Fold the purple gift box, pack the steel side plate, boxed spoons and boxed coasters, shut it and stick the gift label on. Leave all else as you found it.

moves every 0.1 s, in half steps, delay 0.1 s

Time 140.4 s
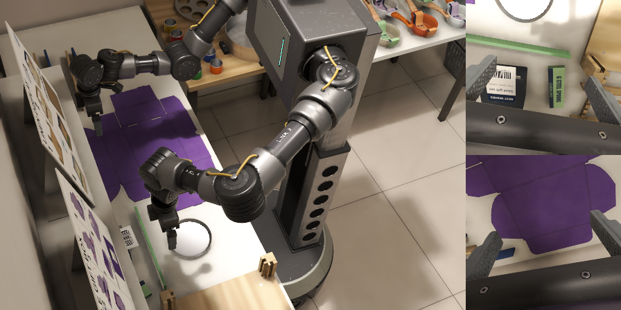C551 R415865571500600500533500406110e481830605 L476866474500600500533500406110e521771442

hold
B498500505
B491500517
B483499534
R508496497 L509498499 B475499550
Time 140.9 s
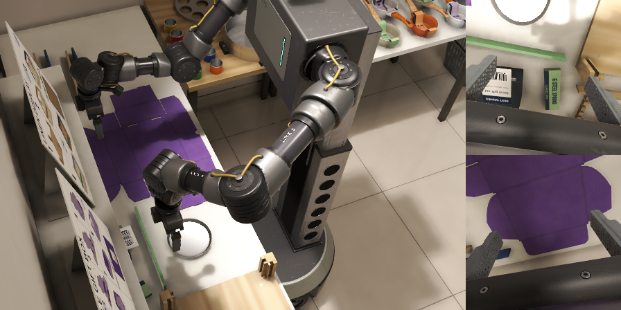C551 R417866567500600500536500407110e482830604 L481866472501600500536500407110e525771442

R511492495 L512496497 B469498561
L511496498 B465498568
B464498571
B465498567
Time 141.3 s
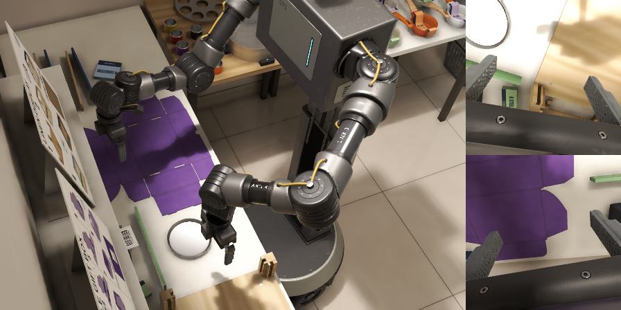C551 R436865543500600500552500415110e491830592 L517866461500600500552500415110e561771440

B469498560
B474499549
B482499534
R496504501 L494502499 B491500517
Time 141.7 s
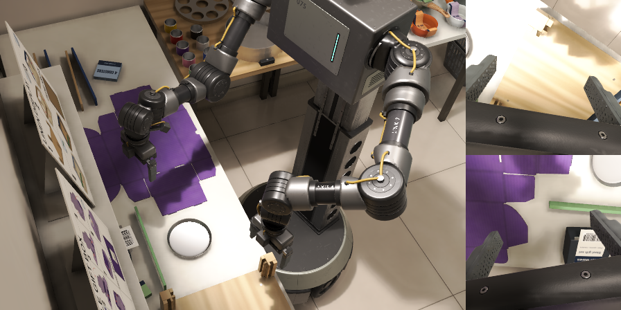C551 R456865526500600500566500424110e503830583 L549865459500600500565500424110e599771445

R492504503 L490502500 B498500501
B500500485
B501500470
R498500504 L498500504 B500500457
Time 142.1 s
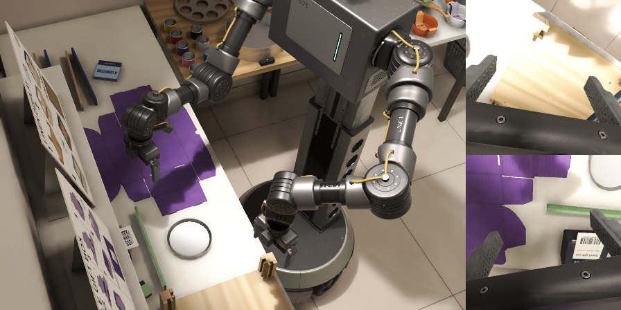C551 R455866528500600500565500424110e505830583 L548866460500600500565500424110e603771447

L499498506 B500500446
R501498504 B500500437
R498500504 B500500429
B500500424
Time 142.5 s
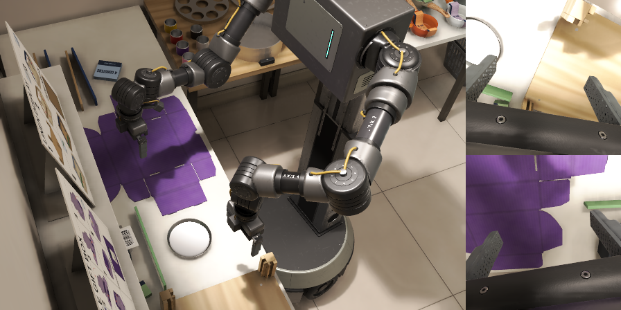C551 R446865553500600500551500414110e504830598 L526866471500600500551500414110e580772448

B500500422
L499498503 B500500424
B500500428
B500500434
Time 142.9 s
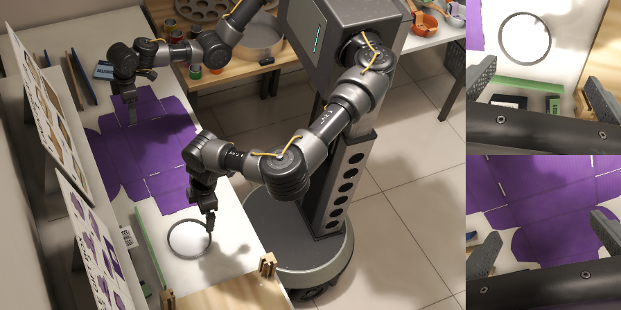C551 R439866590500600500531500405110e506830619 L498866491500600500531500405110e547771457

B500500443
B500500453
R501500497 L502500496 B500500465
R502500496 B500500479
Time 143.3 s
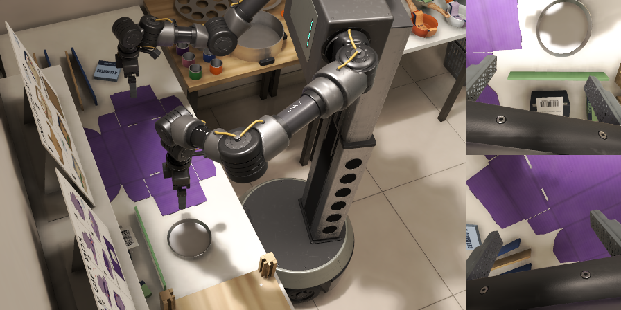C551 R440865615500600500515500401110e511830635 L483866508500600500515500401110e523771468

R502498496
R501498494 L504500495
hold
hold
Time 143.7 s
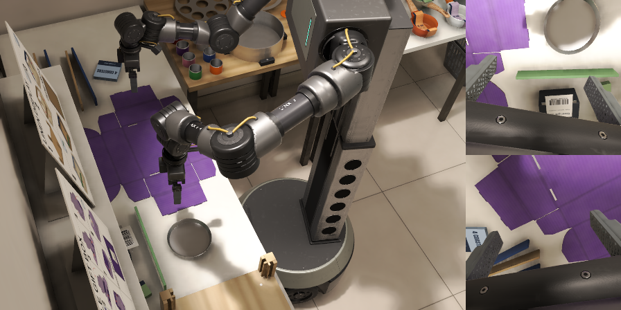C551 R441865618500600500513500401110e513830638 L481866511500600500513500401110e518771471

hold
hold
hold
hold
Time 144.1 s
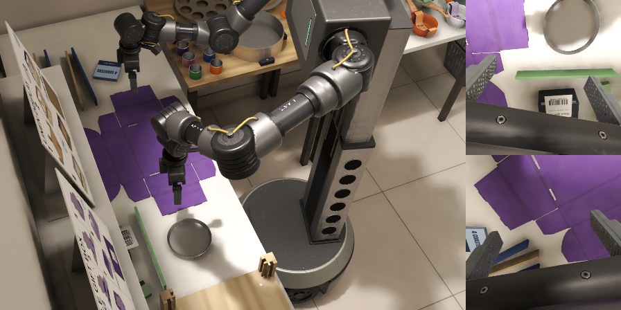C551 R441865618500600500513500401110e513830638 L481866511500600500513500401110e519771470

hold
R498498501501500502500
R493494505502498506500
R482486510503496512500
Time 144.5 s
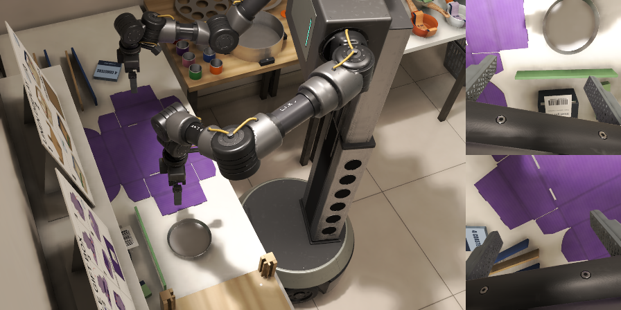C551 R440865618499600500513501401110e513830638 L481866510500600500513500401110e519771470

R473476514507494522500
R462464516510490529500
R458452517513486537500
R453440513513480544500
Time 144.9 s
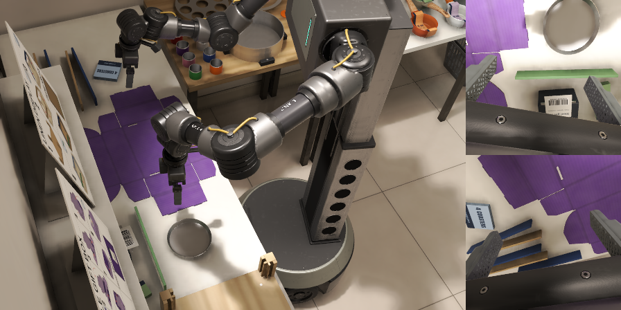C551 R434860621483598506518509402110e512830642 L481866510500600500513500401110e519771470

R457428505515474550500e496504547
R464418493517466554500e493502553
R475406478520460557500e488498564
R492406464523452555500e484492572
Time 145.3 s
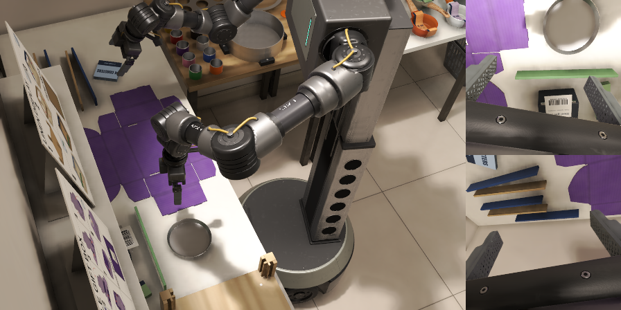C551 R426845621448585510530529409110e511831652 L481866511500600500513500401110e519771470

R508406451526446552500e479480575
R520408438529440550500e470466574
R531412428533434545500e460454569
R538416418538428542500e452436562
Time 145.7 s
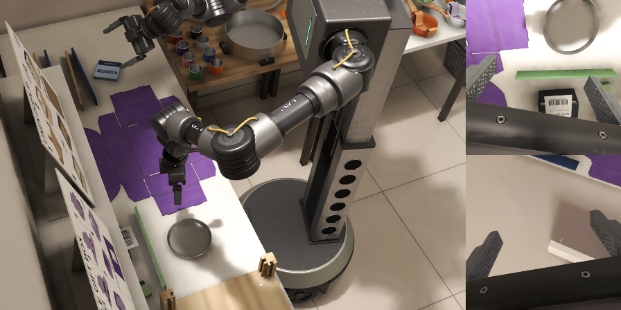C551 R429826610419559498545559433110e507827666 L481866511500600500513500401110e519771470

R543420407544422540500e444416556
R547428402550418538500e437398546
R549440406555416535500e438388533
R551456419560418531500e442382525
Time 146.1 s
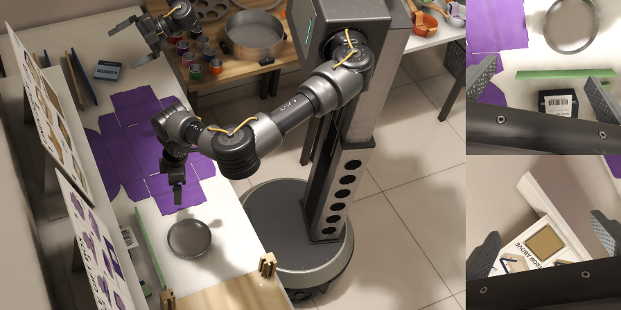C551 R438811592415541468548586484110e496811678 L481866511500600500513500401110e519771470

R553472439564422529500e450376522
R551486465564426526500e462374526
R546500490566432522500e469372526
R543510514567438520500e480372524
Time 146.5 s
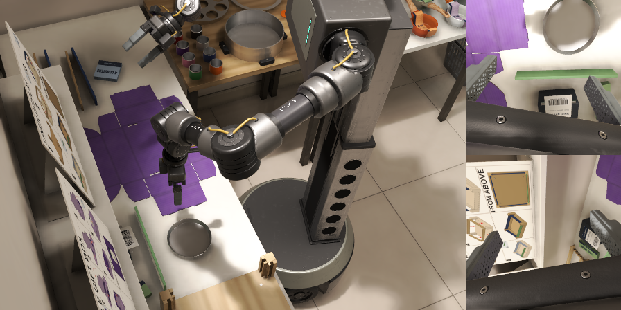C551 R448806581430546445523587544110e486787683 L481866510500600500513500401110e519771470

R538518537566444515500e488374525
R530520557564450512500e499378527
R524520573561456507500e506386527
R520516586558462504500e515392529
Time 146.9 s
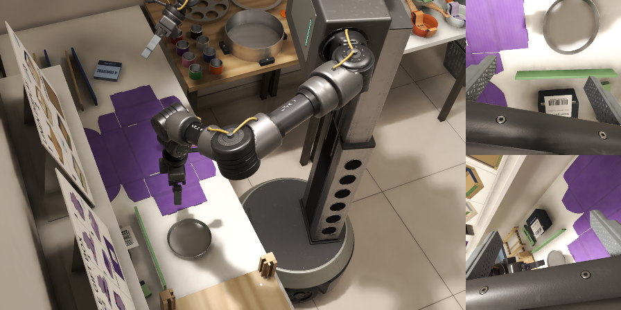C551 R456811590445564447491559580110e484763688 L481866510500600500513500401110e519772470

R518514594556466500500e519400524
R516510598551472497500e523410523
R515504596545476496500e526418524
R513498590540480495500e526428521
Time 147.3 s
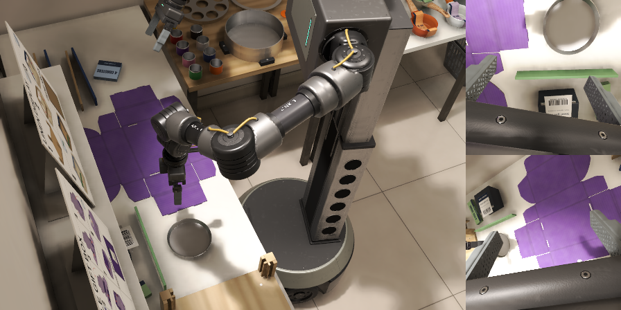C551 R459814609455581463471526592110e487743693 L481866511500600500513500401110e519772470

R513496586534484493500e527436518
R513494576529490492500e525446515
R512492564524492493500e521456513
R511494551517494493500e518466509
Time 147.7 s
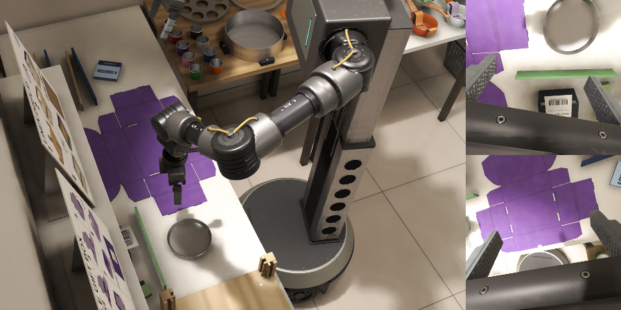C551 R462813626462590478463507592110e493731698 L481866511500600500513500401110e519772470

R510496539513494494500e515474507
R506496527509496496500
hold
R501500504
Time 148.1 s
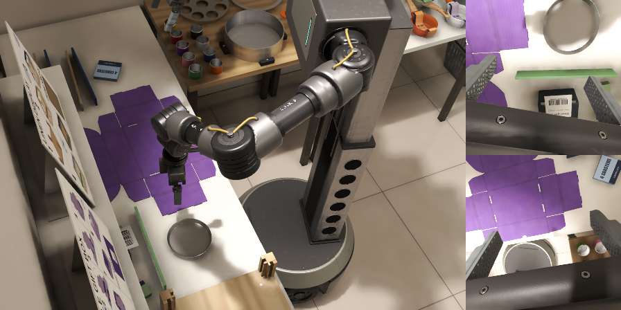C551 R464812633466593484459500591110e496725700 L481866511500600500513500401110e519771470

hold
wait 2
R500502500
R500506500e501504497 L500498500e501502497
R500510500e501510497 Le501506497
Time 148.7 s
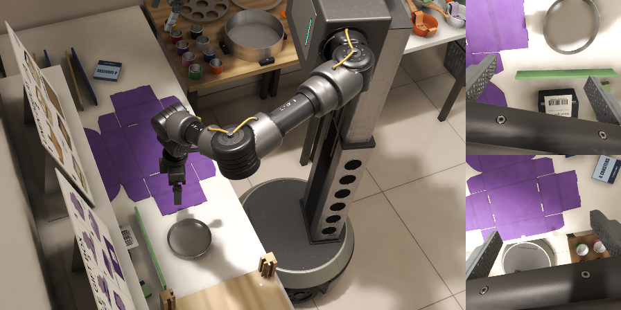C551 R464812633466593485459500591110e496725700 L481866511500600500513500401110e519771471

R502514499e501516497 Le501506497
R500518500e500520500 L500498500e501506497
R500524500e500524500 Le502508496
R500526500e502526499 Le502510496
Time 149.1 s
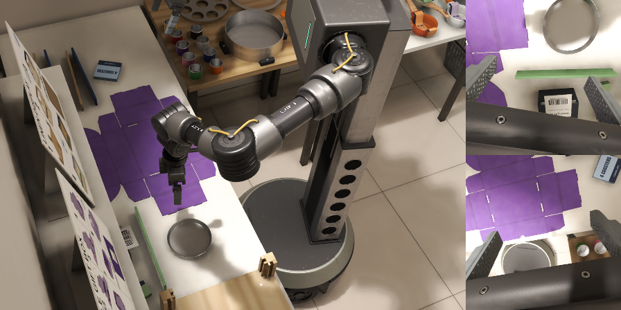C551 R464816633466593485459500591110e496728700 L481866510500600500513500401110e519773470

R500530500e501530497 Le502512496
R500532500e500534500 Le502514496
R500536500e500538500 Le502514496
R500538500e500540500 Le502514496
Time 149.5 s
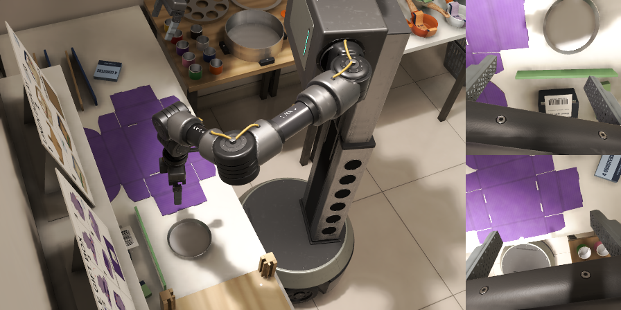C551 R464822633466593485459500591110e496734700 L481866511500600500513500401110e519775469

R501542502e499540498 Le502516496
R500544500e499542498 Le502514496
R502546499e499546498 Le503516498
R500546500e499548498 Le503518498
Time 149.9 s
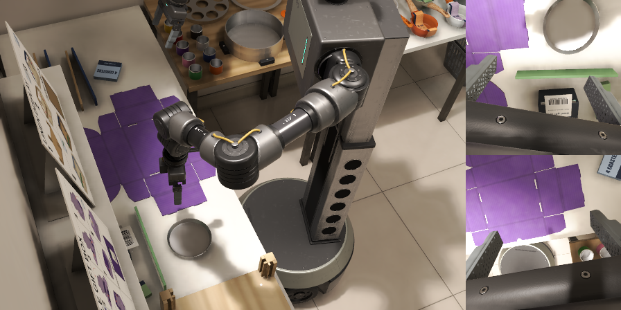C551 R464831633466593485459500591110e496742700 L481866511500600500513500401110e520778468

R500546500e499546498 L500498500e503518498
R501548502e497546499 Le503516498
R501544502e499542498 Le502516499
R500540500e500540500 Le503516501
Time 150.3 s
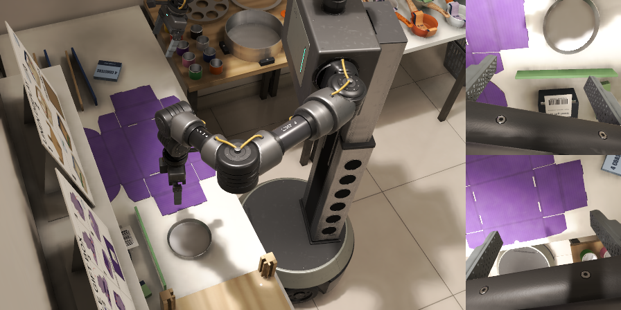C551 R464841633466593485459500591110e495752699 L481865510500600500513500401110e520782468

R500540500e502542499 Le503516501
R502544499e500546500 Le503514501
R500544500e499544498 Le504510502
R500540500e499542498 Le504506502
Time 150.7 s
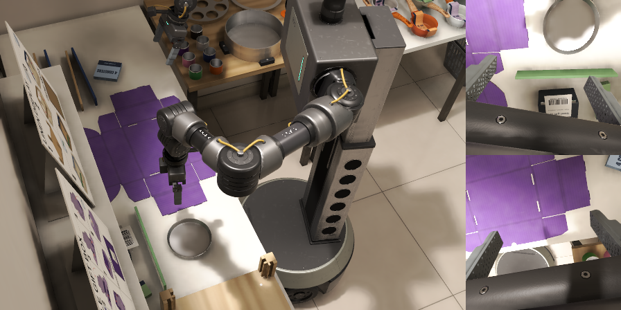C551 R464849633466593485459500591110e495760699 L481865511500600500513500401110e521785468

R500538500e500540500 Le505506504
R501540502e500542500 Le505506504
R501540502e500540500 Le505506504
R500538500e500538500 Le506504505
